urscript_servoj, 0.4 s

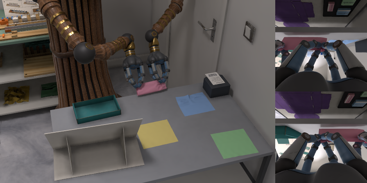R joints -4 67 -117 111 26 -112 91, 497 120 62, 72 -18 -67, 63 57 53, 3, tips 0 -11 177, 12 -2 177, -1 12 177, -12 1 177. L joints 85 74 -139 135 -9 -50 33, 533 266 62, 72 -19 -67, -28 80 -53, 5, tips 0 13 177, 13 1 176, -1 -11 176, -13 -1 176. Torso joints 348. Base. Camera 1886 -676 1296, -68 39 -62, 50 86 -1
servoj([-0.0664, 1.1743, -2.0355, 1.9361, 0.4502, -1.9552, 1.5904]) # right
rq_move(251) # right
set_thumb([0.000, -0.011, 0.177]) # right
set_index([0.012, -0.002, 0.177]) # right
set_middle([-0.001, 0.012, 0.177]) # right
set_ring([-0.012, 0.001, 0.177]) # right
servoj([1.4760, 1.2859, -2.4244, 2.3619, -0.1537, -0.8711, 0.5807]) # left
rq_move(249) # left
set_thumb([0.000, 0.013, 0.177]) # left
set_index([0.013, 0.001, 0.176]) # left
set_middle([-0.001, -0.011, 0.176]) # left
set_ring([-0.013, -0.001, 0.176]) # left
set_torso([0.348])
set_base([0.000, 0.000, 0.0000])

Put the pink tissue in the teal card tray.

servoj([0.0613, 1.2614, -2.0362, 2.1015, 0.5240, -1.9461, 1.5838]) # right
rq_move(255) # right
set_thumb([0.000, -0.005, 0.174]) # right
set_index([0.003, 0.000, 0.173]) # right
set_middle([0.000, 0.003, 0.173]) # right
set_ring([-0.005, 0.000, 0.173]) # right
servoj([1.3293, 1.2960, -2.3137, 2.4518, 0.0174, -1.0693, 0.5739]) # left
rq_move(255) # left
set_thumb([0.000, 0.009, 0.175]) # left
set_index([0.007, 0.000, 0.173]) # left
set_middle([0.000, -0.004, 0.172]) # left
set_ring([-0.006, 0.000, 0.172]) # left
set_base([0.000, 0.000, -0.0006])
